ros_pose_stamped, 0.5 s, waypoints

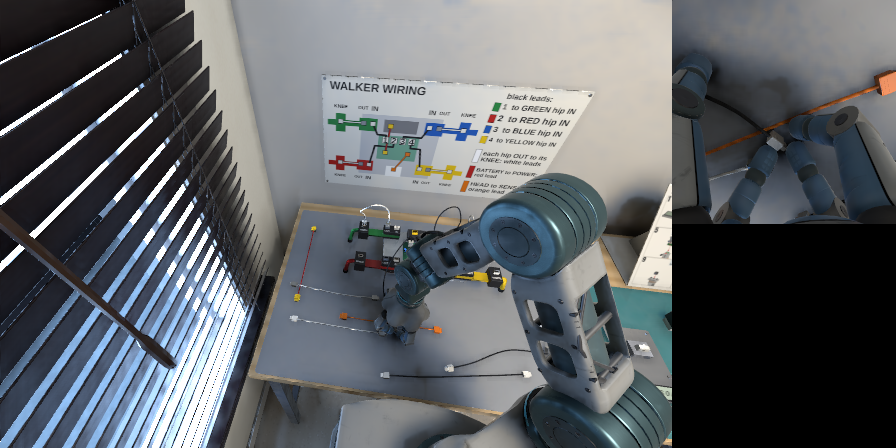R 384 84 18, 0 0 -100, -92 -39 0, 91, tips 0 -94 158, 19 0 157, 0 16 157, -22 0 157. Base. Camera 16 178 806, 65 13 -75, 19 -98 0
pose: {position: {x: 0.3842, y: 0.0840, z: 0.0176}, orientation: {x: -0.834, y: 0.552, z: -0.002, w: 0.001}}
gripper: {position: 0.0908}
thumb: {thumb_x: 0.0000, thumb_y: -0.0936, thumb_z: 0.1576}
index: {index_x: 0.0195, index_y: 0.0000, index_z: 0.1573}
middle: {middle_x: 0.0000, middle_y: 0.0162, middle_z: 0.1573}
ring: {ring_x: -0.0223, ring_y: 0.0000, ring_z: 0.1571}
base: {forward: 0.0000, left: 0.0000, turn_left: 0.000}

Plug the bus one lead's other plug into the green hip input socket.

pose: {position: {x: 0.3852, y: 0.0805, z: 0.0222}, orientation: {x: -0.834, y: 0.552, z: -0.003, w: 0.002}}
gripper: {position: 0.0902}
thumb: {thumb_x: 0.0000, thumb_y: -0.0931, thumb_z: 0.1577}
index: {index_x: 0.0204, index_y: 0.0000, index_z: 0.1582}
middle: {middle_x: 0.0000, middle_y: 0.0152, middle_z: 0.1582}
ring: {ring_x: -0.0190, ring_y: 0.0000, ring_z: 0.1578}
base: {forward: -0.0001, left: 0.0000, turn_left: 0.000}
